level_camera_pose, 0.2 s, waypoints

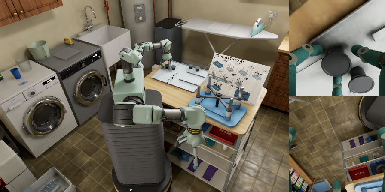R 151 840 600, 0 100 0, 1 0 100, 142, tips 0 -82 147, 71 41 147, -71 41 147. L 127 1086 1776, 0 100 0, 66 0 75, 58, tips 0 37 147, 31 -19 146, -32 -18 146. Base. Camera 1952, -6 63 78, 100 9 0
R538710400500600500501500600142t500500500i500500500m500500500 L532772694500600500566500575058t500500500i500500500m500500500 B500500500

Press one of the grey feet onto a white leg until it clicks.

L532772694500600499566501575048t500495500i496503500m504502500
